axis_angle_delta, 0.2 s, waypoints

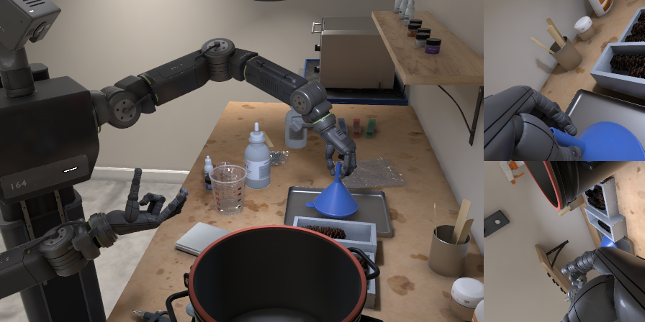R 481 124 1163, -5 62 78, 36 74 -57, 79, tips 12 -7 104, 20 86 106, 6 85 105, -9 34 55, -18 32 50. L 466 607 1019, 0 0 -100, -95 -32 0, 11, tips 13 -26 105, 19 -49 105, 5 -50 105, -8 -36 48, -18 -34 44. Camera 1178 -180 1575, -74 51 -44, 58 81 -3

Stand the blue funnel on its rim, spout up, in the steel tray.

right position: 0.0 0.0 0.0; gripper: 7.9; thumb: 0.0 0.0 0.0; index: 0.0 0.0 0.0; middle: 0.0 0.0 0.0; ring: 0.0 0.0 0.0; little: 0.1 0.0 0.0
left position: 0.0 0.2 -1.4; gripper: 0.0; thumb: 0.0 -0.6 -0.1; index: 0.0 0.2 -0.1; middle: -0.1 0.5 -0.2; ring: 0.0 0.0 -0.1; little: 0.0 0.0 0.0
